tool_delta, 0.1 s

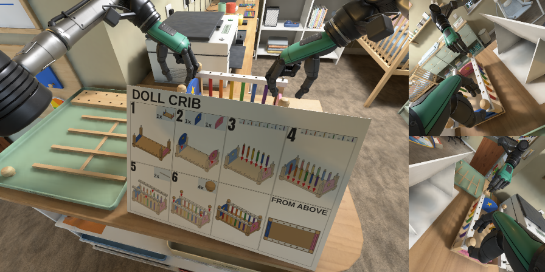R 194 263 405, 0 100 -1, -94 0 35, 39, tips 15 20 124, 24 74 125, 6 74 125, -10 40 66, -21 39 60. L -83 260 494, 1 100 2, -98 0 21, 39, tips 15 -20 124, 24 -74 125, 7 -74 125, -10 -40 66, -22 -39 59. Base. Head 11 34. Camera 455, -3 71 70, 100 4 0

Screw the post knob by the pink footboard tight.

R493498522500500500499t500500500r500499500l500500500 L499498524500500500501t500500500m500500500r500500500l500500500 B500500500
